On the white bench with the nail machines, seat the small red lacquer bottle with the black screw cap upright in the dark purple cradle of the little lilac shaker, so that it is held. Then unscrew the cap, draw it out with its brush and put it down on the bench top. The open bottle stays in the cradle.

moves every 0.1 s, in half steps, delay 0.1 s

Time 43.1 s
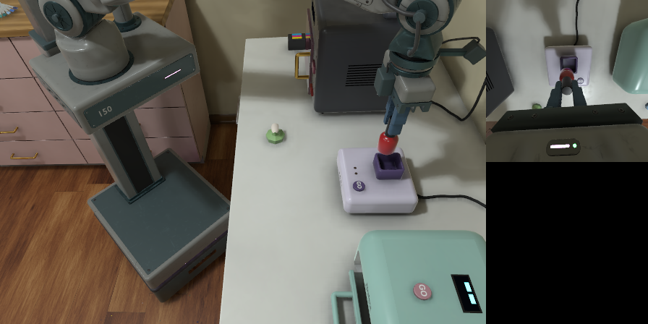C549 R559623371500600500498500400018e483557416

hold
R502498499500500500500
hold
R500500500
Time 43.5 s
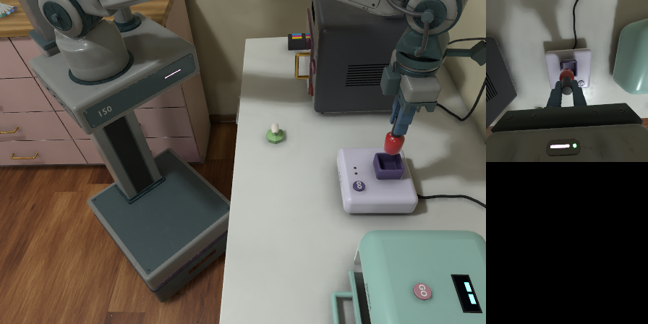C549 R560623371500600500496500400018e483559415

hold
hold
hold
R500508496
R500520494
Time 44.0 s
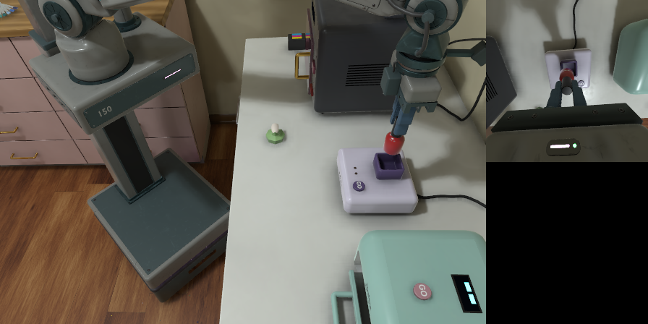C549 R560623371500600500496500400018e484559415

R501532491
R500538496
R501542497
R500542500
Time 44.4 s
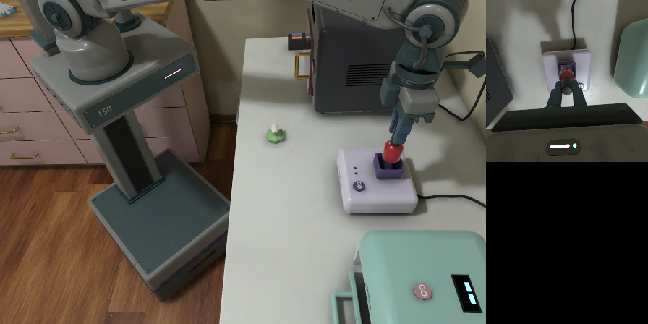C549 R560629369500600500496500400018e484562414

R500540500
R500536500
R500528500
R500520500
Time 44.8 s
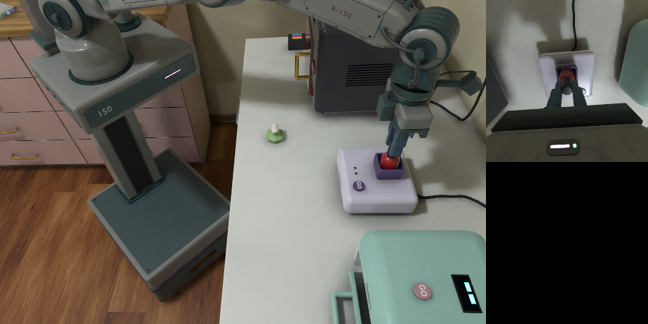C549 R560636369500600500496500400018e485565414

R500522500
hold
hold
R499526498500494500500
R499530498500486500500
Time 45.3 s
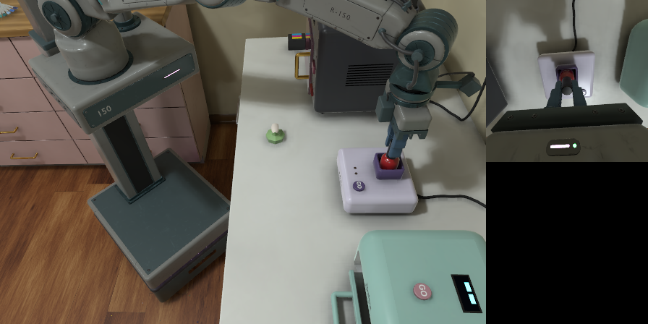C549 R560636370500600500497500400018e485565414

R500532500501472502500
R500532500501456502500
R499530498501432502500
R499530498501410502500
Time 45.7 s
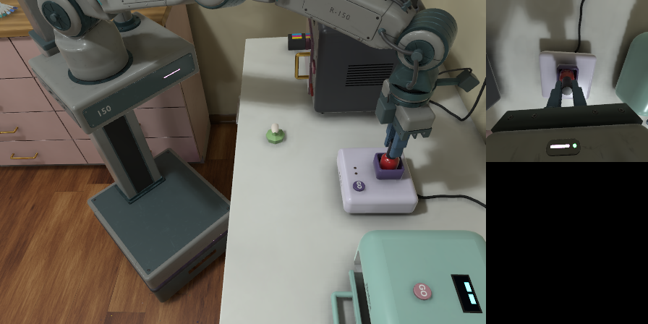C549 R560636370501600499526499404018e485565413

R499530498501392502500
R499530498501384502500
R499526498499380503500
R500524500499378503500
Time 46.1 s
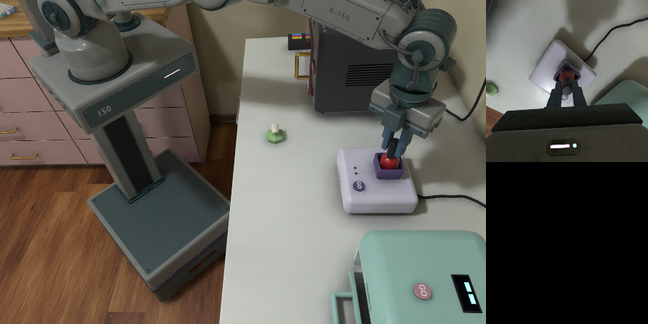C549 R560636369501600499586499449018e484564412

R498520501499378503500
R497518499501378502500
R497514499499378503500
R497512499499378503500
